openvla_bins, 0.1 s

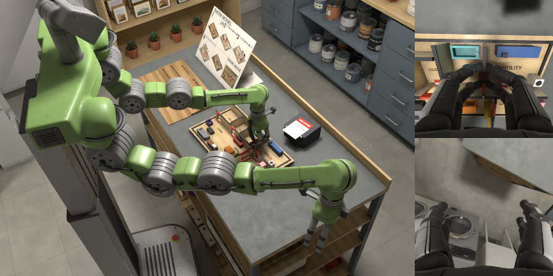R 340 261 1158, 10 67 73, 60 -63 50, 126, tips 18 -74 147, 18 74 147, -18 74 147, -18 -74 147. L 222 3 1730, 11 68 72, 51 59 -63, 1, tips 18 8 146, 18 -8 146, -18 -8 146, -18 9 146. Base. Camera 1353, -10 -68 -73

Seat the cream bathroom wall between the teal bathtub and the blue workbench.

128 128 128 128 128 128 255 128 128 128 128 128 128 128 128 128 128 128 128 128 128 128 128 128 128 1 128 132 130 128 121 132 128 122 131 128 134 131 128 128 128
